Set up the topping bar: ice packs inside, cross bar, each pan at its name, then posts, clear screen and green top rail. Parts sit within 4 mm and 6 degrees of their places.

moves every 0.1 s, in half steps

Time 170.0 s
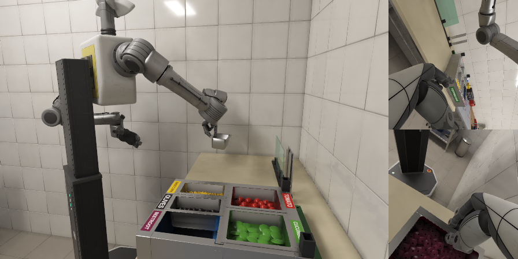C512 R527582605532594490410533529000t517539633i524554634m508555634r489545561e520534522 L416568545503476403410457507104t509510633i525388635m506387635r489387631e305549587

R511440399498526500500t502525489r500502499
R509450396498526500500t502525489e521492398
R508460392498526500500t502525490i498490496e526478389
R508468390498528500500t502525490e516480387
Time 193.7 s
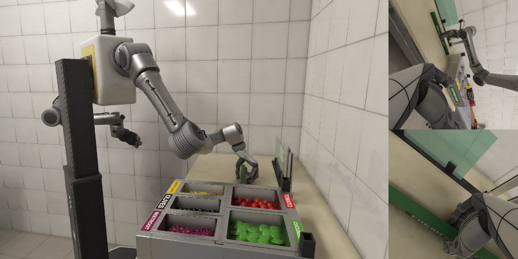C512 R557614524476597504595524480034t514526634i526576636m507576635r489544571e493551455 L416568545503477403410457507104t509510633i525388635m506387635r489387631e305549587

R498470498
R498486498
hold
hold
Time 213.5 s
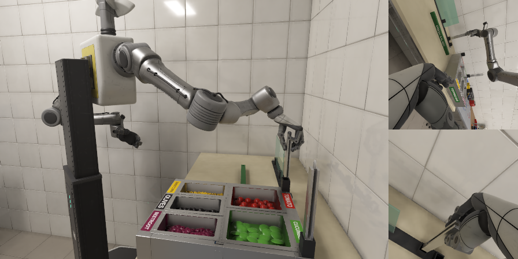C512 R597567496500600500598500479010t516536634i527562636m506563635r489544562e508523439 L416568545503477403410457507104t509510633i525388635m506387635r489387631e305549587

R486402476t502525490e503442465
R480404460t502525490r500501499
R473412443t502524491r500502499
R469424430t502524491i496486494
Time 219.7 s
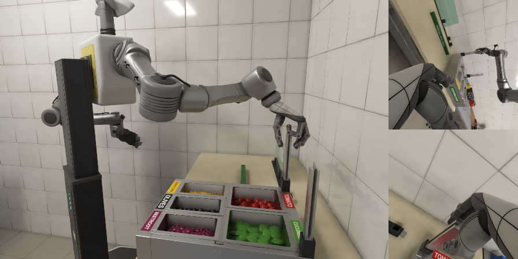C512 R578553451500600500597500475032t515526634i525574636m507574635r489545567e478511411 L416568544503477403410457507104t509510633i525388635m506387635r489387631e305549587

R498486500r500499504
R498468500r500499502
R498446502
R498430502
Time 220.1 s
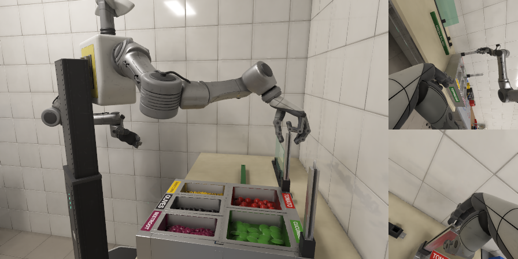C512 R578547451500600500597500475032t515527634i525575636m507575635r489543571e478508410 L416568544503477403410457507104t509510633i525388635m506387635r489387631e305549587

R498424500
R498428500
R498444500e507472495
R498472502e503480495
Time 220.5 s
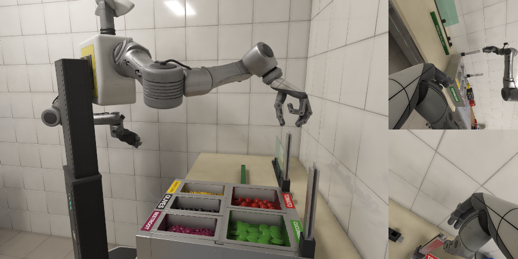C512 R578534451500600500597500475032t515527634i525575636m507575635r489543571e480502409 L416568544503477403410457507104t509510633i525388635m506387635r489387631e305549587

Re502496500
hold
R498498500
hold
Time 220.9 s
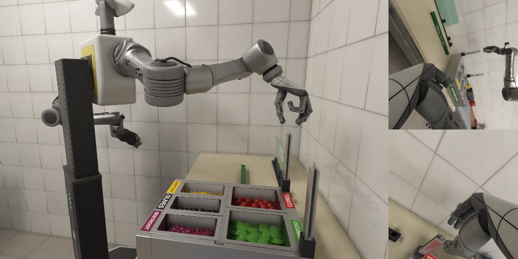C512 R578533451500600500597500475032t515527634i525575636m507575635r489543571e480501409 L416568544503477403410457507104t509510633i525388635m506387635r489387631e305549587

Rt500499500i500502500
Rt498491502i499511502m499492496
Rt496478502i496524502m498477476
Rt495469500i494528500m499476460
Rt496474497i494523497m503486457
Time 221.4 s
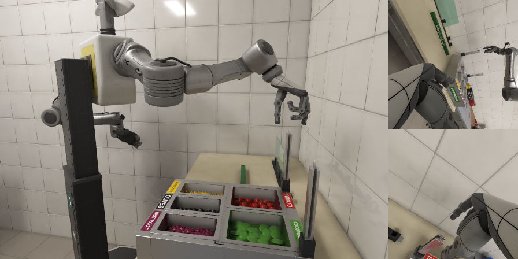C512 R578533451500600500597500475053t511506636i522598638m505552610r489543571e480501409 L416568544503477403410457507104t509510633i525388635m506387635r489387631e305549587

Rt498484497i495514497m502495475
Rm500497490
Rm500498494
hold
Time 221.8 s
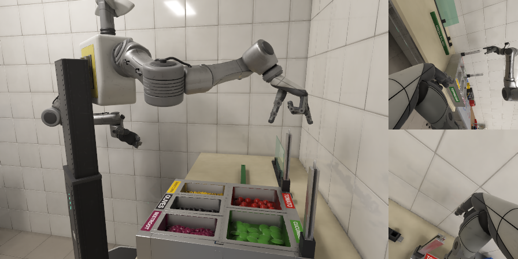C512 R578533451500600500597500475072t509490633i517610635m507547584r489543571e480501409 L416568544503477403410457507104t509510633i525388635m506387635r489387631e305549587

R502494512
R506488529
R514488555t501505501i500497501
R522496582t501509501i499493501
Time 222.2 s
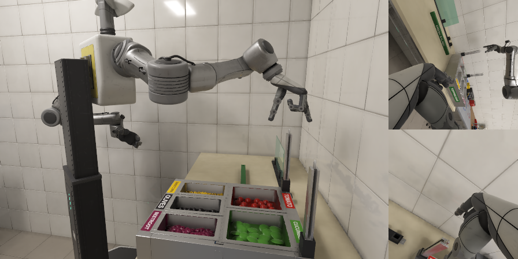C512 R580532456500600500597500475071t509491633i517609635m507547581r489543571e485500411 L416568544503477403410457507104t509510633i525388635m506387635r489387631e305549587

R527508599t502511500i500491500e567474532
R528514605500498500500t502510500i500490500
R528518607t502509500i500491499
R528520607502498500500t502510500i500491500
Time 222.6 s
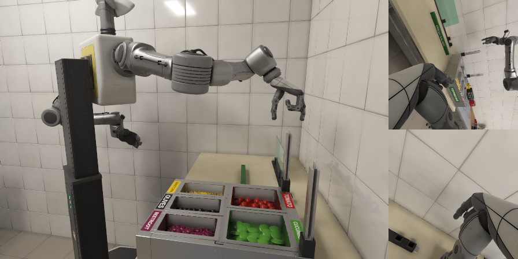C512 R586535477500600499597500475051t511505634i516597636m507547581r489543571e500495419 L416568544503477403410457507104t509510633i525388635m506387635r489387631e305549587

R530520607t502510500i500490500
R528522607502498500500t502511500i500490500
R528522607502496500500t502510500i500489500
R528522607t502509500i500489500
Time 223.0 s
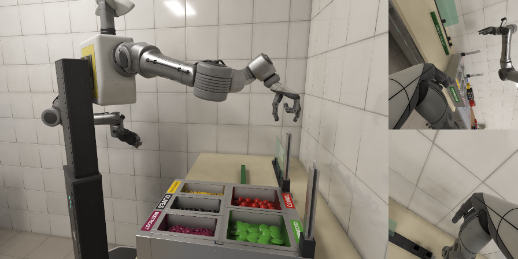C512 R592540498499600500597501476031t513518634i516584636m507547581r489543571e514502434 L416568544503477403410457507104t509510633i525388635m506387635r489387631e305549587

R528522607t501508500i500489500
R526524605502498498500t501507500i500494500
R526524605t501508500i499494499
R525526603500498498500t500501500i500494499m500501499
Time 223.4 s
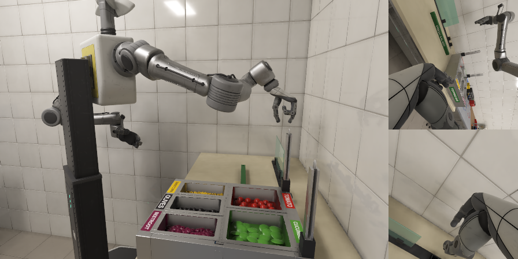C512 R599545520499600500597501478017t515527634i516574636m507547581r489543571e524512453 L416568545503477403410457507104t509510633i525388635m506387635r489387631e305549587

R525528603500498500500t500508498i501486497m500500497r500500498
R525532601t500501500i500499500m500501500r500501500
R527536599502498498500t500501500i500501500m500500501r500500501
R525540597t500508499i501495499m500500499r500500499
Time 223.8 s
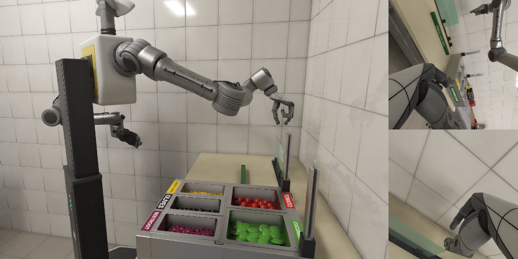C512 R605552542499600500598501479011t515530634i517568635m507547580r489544571e530517474 L416568545503477403410457507104t509510633i525388635m506387635r489387631e305549587

R524550592502498498500t500499501i500503501m500500501r500499500e511518591
R521562586t500502500i500499500m500500501e507516588
R518572570t499496501i499506501r500500501
R511576549500498498500
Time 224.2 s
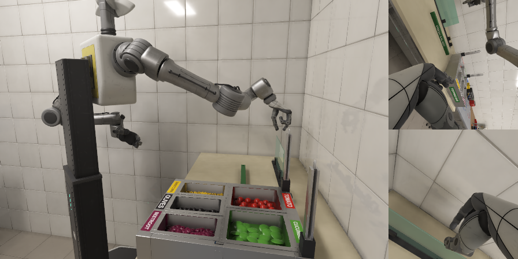C512 R610564560499600500598501480009t516532634i517567635m507547580r489543571e532521493 L416568545503477403410457507104t509510633i525388635m506387635r489387631e305549587

R506568525
R501548508
R498528498
hold
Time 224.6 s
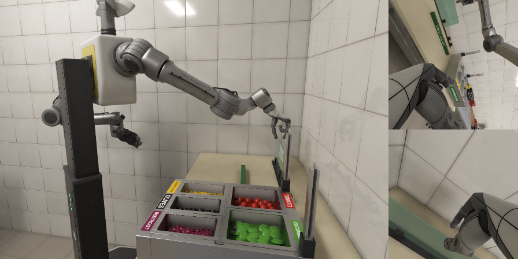C512 R611575563499600499598500481012t515531634i517570635m507547581r489543571e530525498 L416568545503477403410457507104t509510633i525388635m506387635r489387631e305549587

hold
hold
hold
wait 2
R499498496
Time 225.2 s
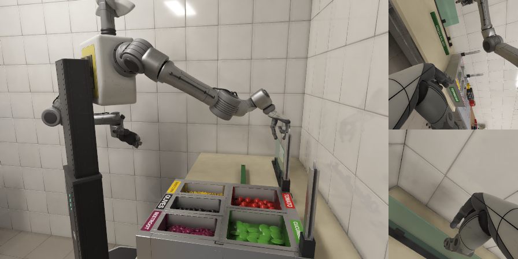C512 R611575563500600500598500481012t515531634i517570635m507547581r489543571e530525498 L416568545503477403410457507104t509510633i525388635m506387635r489387631e305549587

hold
hold
R496496501
hold
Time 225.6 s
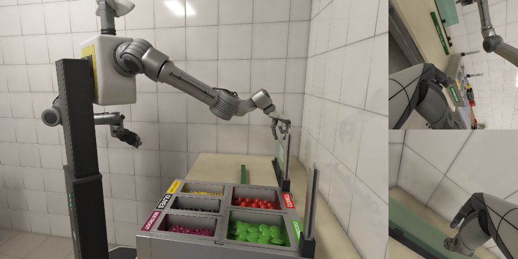C512 R611575563500600500598500481012t515531634i517570635m507547581r489543571e530525498 L416568545503477403410457507104t509510633i525388635m506387635r489387631e305549587

R498504500
R498520498500502500500
R496536499
R496546499
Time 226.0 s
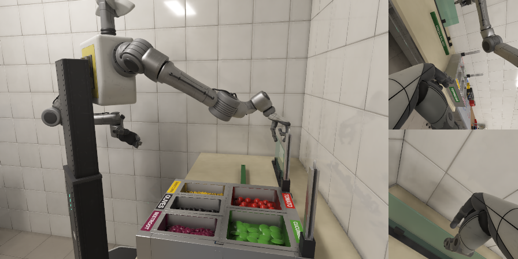C512 R611579563499600500598500480012t515531634i517570635m507547581r489543571e529527499 L416568545503477403410457507104t509510633i525388635m506387635r489387631e305549587

R498546500t501504500i500498500
R498540500t501506500i500497500
R498526498i500497500
R496514499t501505500i500497500
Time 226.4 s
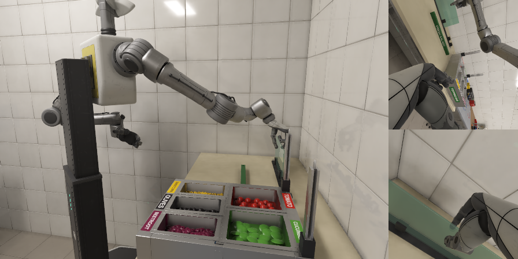C512 R611588563499600500598500480006t516536634i517568635m507547580r489543571e527530501 L416568545503477403410457507104t509510633i525388635m506387635r489387631e305549587

R496506499t501504500i500496500
Rt501504500
Rt500504500i500496500
Rt501504500i501496500
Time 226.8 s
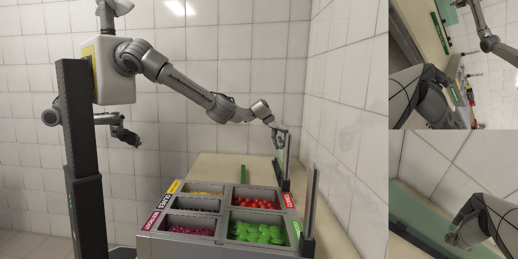C512 R611588563500600500598500480000t517540634i517564635m507547579r489543571e527530501 L416568545503477403410457507104t509510633i525388635m506387635r489387631e305549587

Rt501504500i501496500
Rt500499500i500496501
Ri500496500
Ri501495500
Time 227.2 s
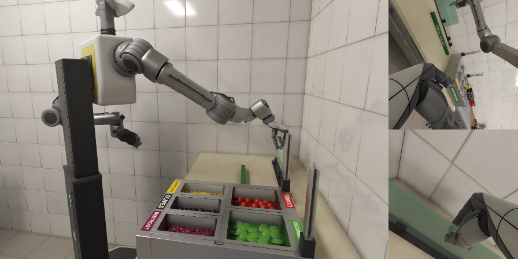C512 R611588563500600500598500480000t517540635i517559636m507547579r489543571e527530501 L416568545503477403410457507104t509510633i525388635m506387635r489387631e305549587

Rt501511497i501491496m500500501r500500499
Rt503524492i504480491m500500498r500500497
Rt505535484i506472484m500500497
R498494498t505535484m500500497r500500497
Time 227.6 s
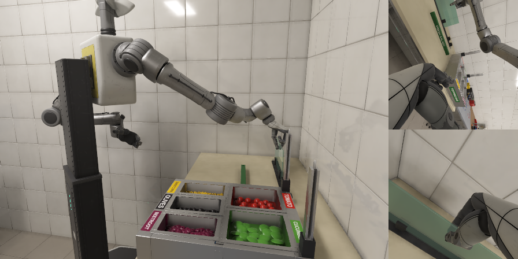C512 R611588563500600500598500480000t517541635i518556635m507548578r489543569e527530501 L416568545503477403410457507104t509510633i525388635m506387635r489387631e305549587

R498480498t504534484m500500497r500500497
R498458500t504533484i506471484m500500497r500500497e513482490
R498436500t504532485m500500497r500500497e516474487
R498416498t504532485m500500497r500501497e518468487
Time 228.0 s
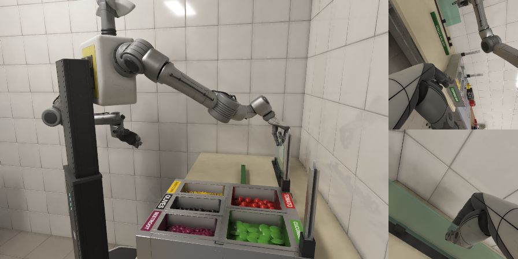C512 R611582563500600500598500480000t517543634i518557635m507547573r489543565e529527499 L416568545503477403410457507104t509510633i525388635m506387635r489387631e305549587

R496404499t504532484m500500497r500501497e518466487
R497392496t504532484m500500497r500501497e520460487
R497388492t504532484m500500497r500501498e522456487
R496384484t504532485m500501498r500501498
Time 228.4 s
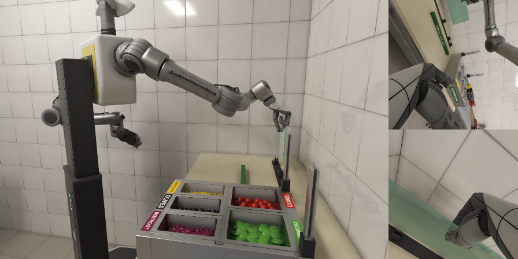C512 R611562562500600500598500480000t517543634i518557635m507548569r489545562e532520495 L416568545503477403410457507104t509510633i525388635m506387635r489387631e305549587

R493384479t504532485m500501498r500502499
R490386473t504532485
R489386465t504532484
R485390456t504532484e515452465
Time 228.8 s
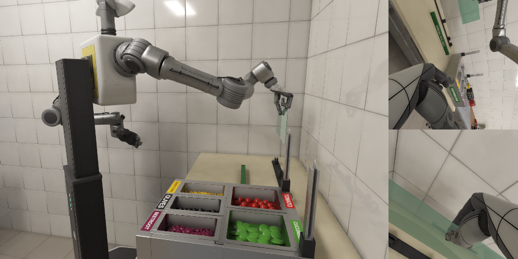C512 R609539556500600500598500480000t517543634i518557635m507549568r489547560e536512490 L416568545503477403410457507104t509510633i525388635m506387635r489387631e305549587

R484396446t504532484e512452458
R480404436t504532484e507456452
R477410427498500502500t504532485e500462443
R476420417t504532485e495466436
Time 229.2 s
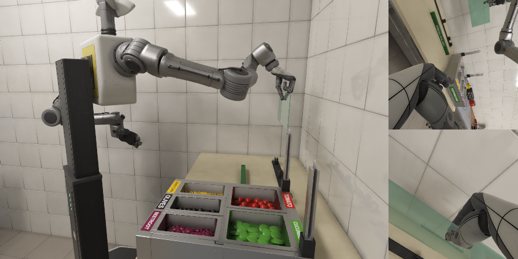C512 R607522546500600500598500480000t517543634i518557635m507549568r489547560e537503479 L416568545503477403410457507104t509510633i525388635m506387635r489387631e305549587

R472430409t504532485e489468429
R472440403t504532484e482466418
R471450399t504532484e473450401
R469458397t504532484e464444394
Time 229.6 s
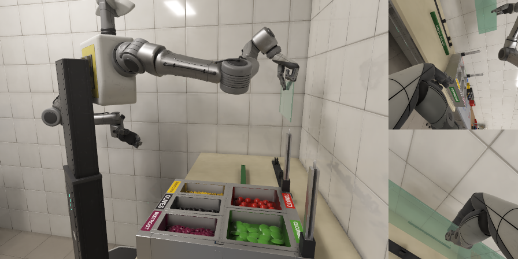C512 R601509525500600499598500480000t517543634i518557635m507549568r489547560e533496461 L416568545503477403410457507104t509510633i525388635m506387635r489387631e305549587

R466464394t504532484
R468470394t504532484
R468474394t504532484
R468478394t504532484
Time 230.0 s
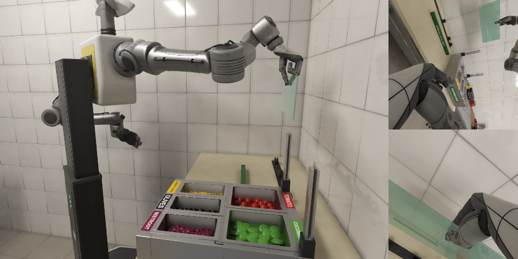C512 R595503503500600500598500480000t517543634i518557635m507549568r489547560e523487441 L416568544503477403410457507104t509510633i525388635m506387635r489387631e305549587

R466478392498500500500t504532484
R466480394t504532484
R466480394t504532484e439506440
R468482394t504532484e447534455
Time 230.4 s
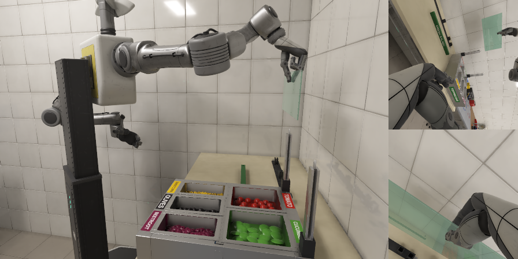C512 R590500483500600499598500480000t517543634i518557635m507549568r489547560e509484425 L416568544503477403410457507104t509510633i525388635m506387635r489387631e305550587

R470484391t504532484e452546465
R470484391496502501500t504532484e453544469
R466488392t504532484
R466486392t504532484
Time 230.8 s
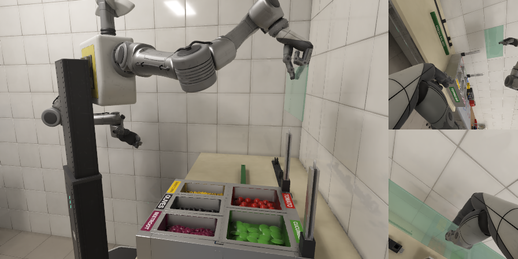C512 R583497458500600499598500480000t517543634i518557635m507549568r489547560e498493418 L416568544503477403410457507104t509510633i525388635m506387635r489387631e305549587

R466488392t503532484e451524473
R468490392t503532484e445508468
R467492390t503532484e450512473
R468500392t503532484e459522482
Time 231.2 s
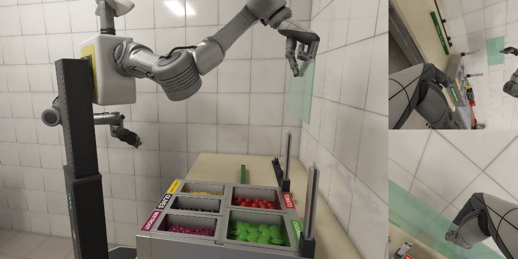C512 R577495435500600498598500480000t517543634i518557635m507549568r489547560e488498412 L416568544503477403410457507104t509510633i525388635m506387635r489387631e305549587

R468506394t503532484e459528486
R472516403t503532484
R476526423t503532484
R482530448t503532484
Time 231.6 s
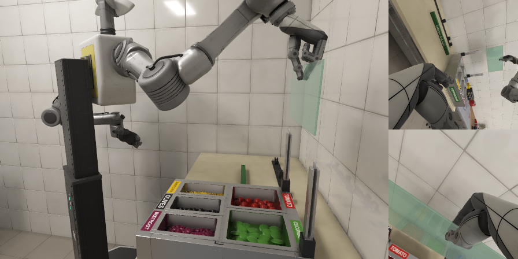C512 R572497417500600498598500480000t517543634i518557635m507549568r489547560e480503410 L416568544503477403410457507104t509510633i525388635m506387635r489387631e305549587

R490522475t503532484
R495514495t503532484
R498510502t503532484
R498506502t503532484
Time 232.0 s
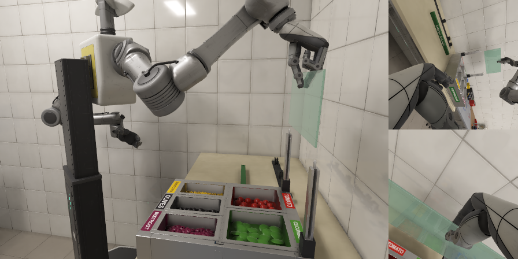C512 R570502412499600498598500480000t517543634i518557635m507549568r489547560e478506409 L416568544503477403410457507104t509510633i525388635m506387635r489387631e305549587

R498502500t503532484
Rt503532484
Rt503532484
Rt503532484
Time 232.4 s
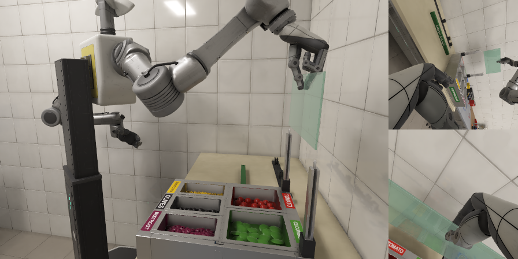C512 R570503411499600498598500480000t517543634i518557635m507549568r489547560e477507409 L416568544503477403410457507104t509510633i525388635m506387635r489387631e305549587

Rt503532484i506471484
Rt503532484
R497496507t503532484
Rt503532484
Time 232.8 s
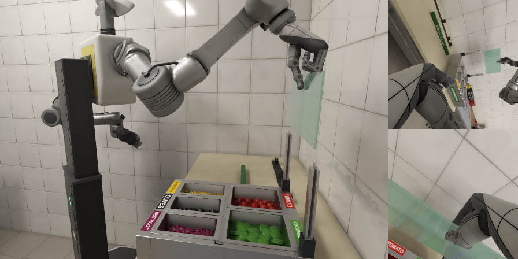C512 R570503412499600498598500480000t517543634i518557635m507549568r489547560e477507409 L416568544503477403410457507104t509510633i525388635m506387635r489387631e305549587

Rt503532484
Rt503532484
Rt503532484
R498496502498500500500t503532484
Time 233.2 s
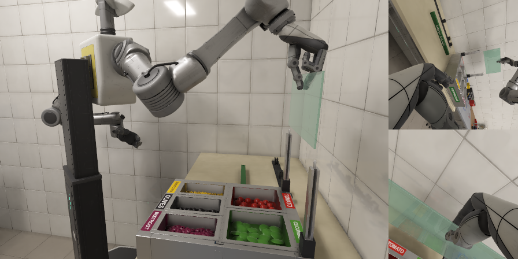C512 R570503412499600498598500480000t517543634i518557635m507549568r489547560e477507409 L416568544503477403410457507104t509510633i525388635m506387635r489387631e305549587

R499496506496500499500t503532484
R499498508493502497500t503532484
R499514506t503532484
R499528504t503532484
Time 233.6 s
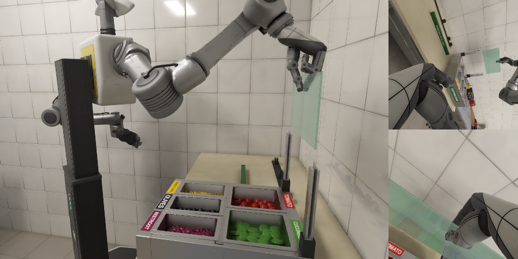C512 R570505413500600495598498479000t517543634i518557635m507549568r489547560e477508409 L416568544503477403410457507104t509510633i525388635m506387635r489387631e305549587

R498526502t503532484
R498516502t503532484
R498506502t503532484
R496502503t503532484
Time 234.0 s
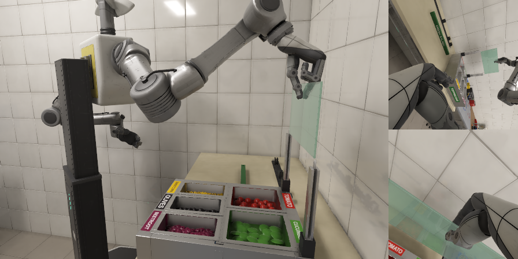C512 R571509413500600495598498479000t517543634i518557635m507549568r489547560e475510410 L416568544503477403410457507104t509510633i525388635m506387635r489387631e305549587

Rt503532484
Rt503532484
Rt503532484
Rt503532484
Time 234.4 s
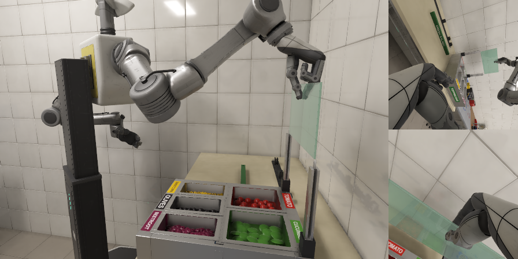C512 R570509413500600495598498479000t517543634i518557635m507549568r489547560e475511410 L416568544503477403410457507104t509510633i525388635m506387635r489387631e305549587

Rt503532484
R500496502t503532484
R500498502t503532484
R498506502t503532484
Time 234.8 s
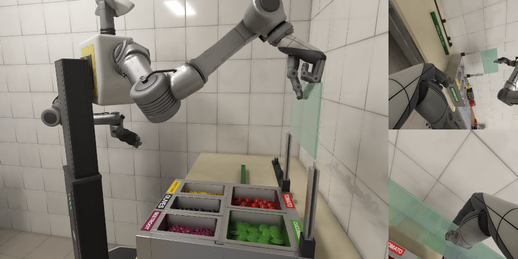C512 R571509413500600495598498479000t517543634i518557635m507549568r489547560e475510410 L416568544503477403410457507104t509510633i525388635m506387635r489387631e305549587

R498514502t503532484
R499512504t503532484
R499506506t503532484
R499502504t503532484
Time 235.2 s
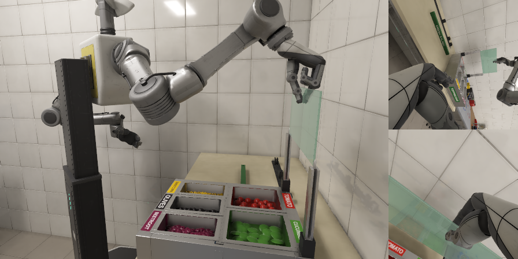C512 R571512413501600495598498479000t517543634i518557635m507549568r489547560e475512410 L416568544503477403410457507104t509510633i525388635m506387635r489387631e305549587

Rt503532484
R498500502t503532484
Rt503532484
R499498504498500500500t503532484
